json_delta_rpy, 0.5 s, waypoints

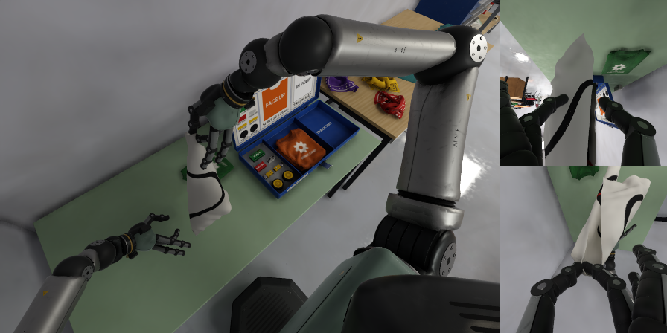R 551 -68 640, 42 45 -79, -90 11 -41, 0, tips 0 -9 145, 23 78 145, 0 3 148, -23 77 145. L 566 109 260, 7 -75 -66, 100 3 7, 45, tips 0 32 145, 23 -102 129, 0 -31 147, -23 -103 129. Base. Camera 216 70 1053, 38 -36 -85, -66 -75 3

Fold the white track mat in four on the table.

{"right": {"position": {"x": -0.2, "y": 0.3, "z": 0.2}, "thumb": {"thumb_x": 0.0, "thumb_y": 16.2, "thumb_z": -7.9}, "index": {"index_x": 0.0, "index_y": 0.3, "index_z": -0.1}, "middle": {"middle_x": 0.0, "middle_y": -26.5, "middle_z": -16.0}, "ring": {"ring_x": 0.0, "ring_y": 0.1, "ring_z": -0.1}}, "left": {"position": {"x": 1.8, "y": 45.3, "z": 16.3}, "rotation": {"roll": -2.0, "pitch": -0.4, "yaw": 0.1}, "thumb": {"thumb_x": 0.0, "thumb_y": -0.1, "thumb_z": 0.0}, "index": {"index_x": 0.0, "index_y": -0.1, "index_z": 0.6}, "middle": {"middle_x": 0.0, "middle_y": 0.5, "middle_z": 0.0}, "ring": {"ring_x": 0.0, "ring_y": 0.4, "ring_z": 0.3}}}
